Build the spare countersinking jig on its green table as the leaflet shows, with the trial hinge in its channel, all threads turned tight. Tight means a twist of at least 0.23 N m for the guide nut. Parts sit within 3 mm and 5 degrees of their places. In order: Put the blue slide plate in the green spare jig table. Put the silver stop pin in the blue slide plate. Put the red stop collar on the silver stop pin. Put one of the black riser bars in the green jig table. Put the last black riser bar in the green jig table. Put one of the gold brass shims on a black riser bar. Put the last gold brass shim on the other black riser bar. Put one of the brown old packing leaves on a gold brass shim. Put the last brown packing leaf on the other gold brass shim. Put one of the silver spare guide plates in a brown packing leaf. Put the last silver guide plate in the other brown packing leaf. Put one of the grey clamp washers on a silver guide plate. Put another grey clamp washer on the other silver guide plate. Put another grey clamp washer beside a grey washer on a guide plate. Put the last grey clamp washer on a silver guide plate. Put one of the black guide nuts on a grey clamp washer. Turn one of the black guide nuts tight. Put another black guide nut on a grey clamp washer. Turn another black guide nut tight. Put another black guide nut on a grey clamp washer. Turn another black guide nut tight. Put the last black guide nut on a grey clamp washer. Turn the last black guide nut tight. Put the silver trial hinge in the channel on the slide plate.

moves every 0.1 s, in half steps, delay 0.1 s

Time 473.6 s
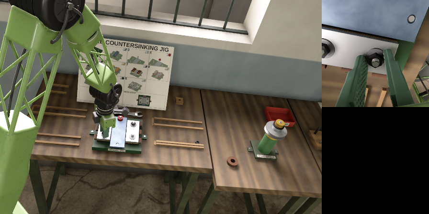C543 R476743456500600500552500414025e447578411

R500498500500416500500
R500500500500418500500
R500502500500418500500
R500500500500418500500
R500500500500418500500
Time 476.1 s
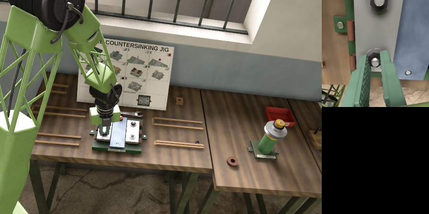C543 R476743456500600500597500523016e447577411

R500500500500582500500
R500500500500582500500
R500500500500584500500
R500500500500584500500
R500500500500582500500
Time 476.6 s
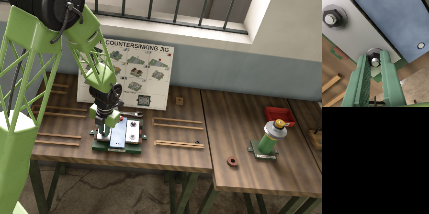C543 R476743456500600500586500449016e447577411

R500500500500582500500
R500500500500584500500
R500500500500584500500
R500500500500582500500
R500500500500582500500
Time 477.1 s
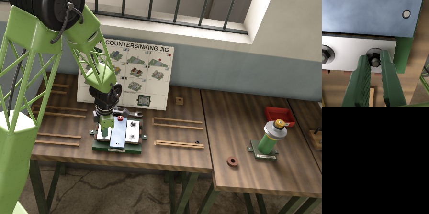C543 R476743456500600500526500403016e447578411

R500500500500584500500
R500500500500584500500
R500500500500582500500
R500500500500582500500
R500500500500584500500
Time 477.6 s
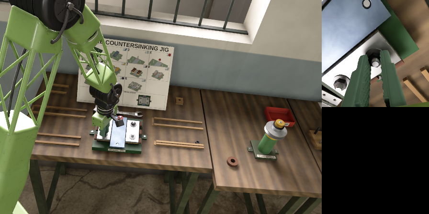C543 R476743456500600500451500413016e447578411

R500500500500584500500
R500500500500584500500
R500500500500580500500
R500500500500568500500
R500502500500556500500
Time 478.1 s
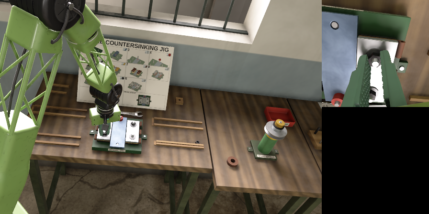C543 R476743456500600500405500469016e447578411

R500502500500550500500
R500502500500550500500
R500502500500550500500
R500502500500544500500
R500500500500526500500
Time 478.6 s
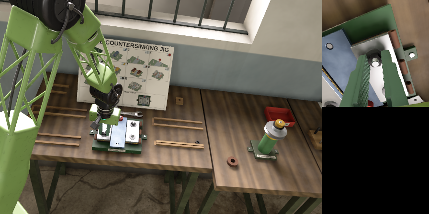C543 R476743456500600500401500515018e447578411

hold
hold
R500500500500500500510
R500500500500500500506
hold
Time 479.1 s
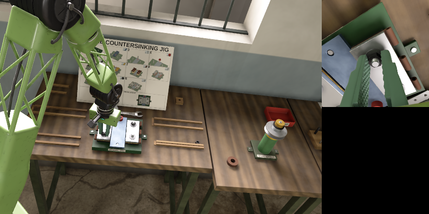C543 R476743456500600500404500526018e447578411

hold
R500500500500498500500
R500500500500474500500
R500500500500442500500
R500500500500424500500
